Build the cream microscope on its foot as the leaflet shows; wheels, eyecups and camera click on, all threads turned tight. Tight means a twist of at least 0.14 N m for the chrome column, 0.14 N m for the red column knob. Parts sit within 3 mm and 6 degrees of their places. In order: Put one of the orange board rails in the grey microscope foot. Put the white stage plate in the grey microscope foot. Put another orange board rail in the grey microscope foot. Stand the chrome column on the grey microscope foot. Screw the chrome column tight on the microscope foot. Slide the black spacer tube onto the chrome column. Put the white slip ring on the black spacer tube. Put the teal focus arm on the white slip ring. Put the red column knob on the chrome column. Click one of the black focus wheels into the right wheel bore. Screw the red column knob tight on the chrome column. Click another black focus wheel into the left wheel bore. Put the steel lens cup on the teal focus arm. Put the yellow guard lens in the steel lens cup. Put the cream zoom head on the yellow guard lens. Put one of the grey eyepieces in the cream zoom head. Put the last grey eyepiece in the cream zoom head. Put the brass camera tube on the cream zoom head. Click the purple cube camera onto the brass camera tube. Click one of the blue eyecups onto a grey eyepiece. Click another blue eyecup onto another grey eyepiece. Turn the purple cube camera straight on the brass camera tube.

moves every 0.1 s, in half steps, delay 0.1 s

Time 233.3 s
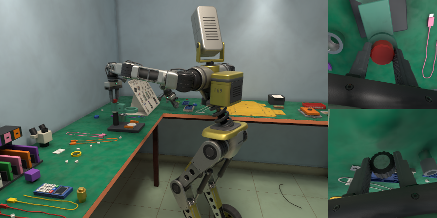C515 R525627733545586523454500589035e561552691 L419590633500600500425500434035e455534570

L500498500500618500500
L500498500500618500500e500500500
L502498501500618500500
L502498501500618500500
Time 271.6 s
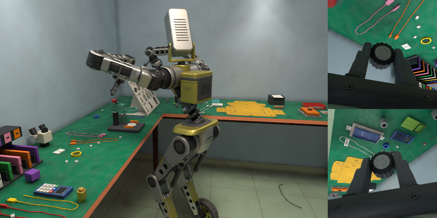C515 R491562739544586525450500587035e537514711 L421572601453587483534500406035e420519544

B506501555
R502500501 B505500549
B504500541
B504500533
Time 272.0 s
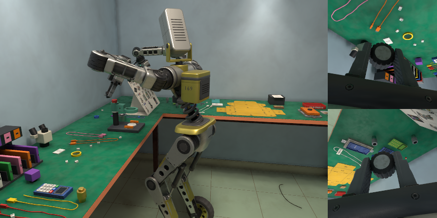C515 R468562732539586531437500578035e518514711 L420572586456587476548500412035e427519529

R502500501 L499500502 B503500525
B502500516
R503500502 L501500503 B501500507
hold
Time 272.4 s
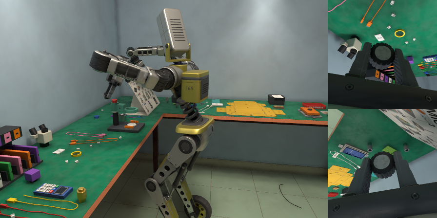C515 R460562730538586533433500575035e512514711 L420572581458587474553500415035e429519525

hold
hold
hold
R496500486490486497500 L502506508499516490500e506490497
R491500472479472492500 L504512516498532480500
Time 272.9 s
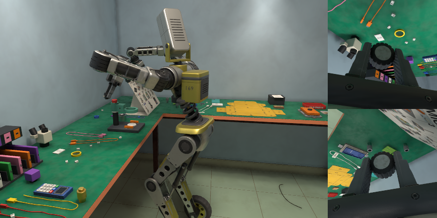C515 R460562730537587533433501574035e512514711 L420572581458587474551499414035e430518525

R487502455470458487500e489494491 L505516524497546473500
R483502446462450485500e486490485 L505518528500558468500
R482500443461444487500e485496489 L505520531503564467500
R482500443459444490500e488502493 L507520532504564470500
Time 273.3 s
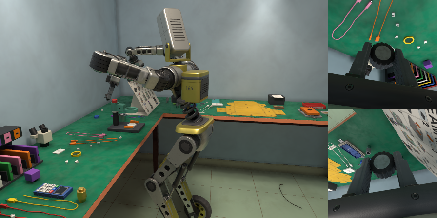C515 R457562720536590524414522546035e509513709 L421576587470594487516491402035e430521522

R482502443461444491500e488494489 L507518532506566473500
R481502445462442494500e486494488 L507520532509568477500
R482500443461442496500e488502493 L507520532512568479500
R484500444463442497500 L507518532515568481500
